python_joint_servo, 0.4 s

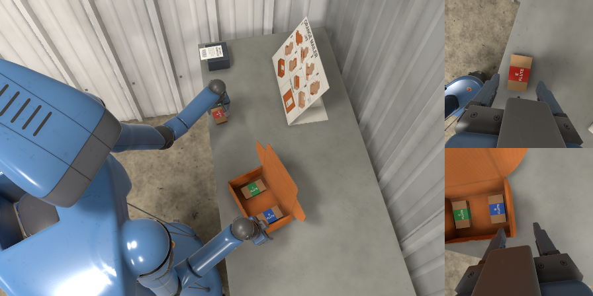R joints -3 -10 124 -1 -90 3, 446 -199 917, 41 0 -91, 0 -100 0, 60. L joints 19 28 67 -10 -88 60, 584 428 854, 4 20 -98, 98 -20 1, 80. Torso joints 725. Base. Camera 182 -539 2404, 18 44 -88, 87 -49 -6
right.servo_j([-0.060, -0.182, 2.173, -0.025, -1.574, 0.051])
right.gripper.move(0.060)
left.servo_j([0.327, 0.485, 1.164, -0.173, -1.541, 1.041])
left.gripper.move(0.080)
torso.move(0.725)
base.move(0.000, 0.000, 0.000)

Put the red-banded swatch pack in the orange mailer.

right.servo_j([-0.061, -0.181, 2.172, -0.026, -1.574, 0.052])
left.servo_j([0.337, 0.497, 1.140, -0.175, -1.532, 1.055])
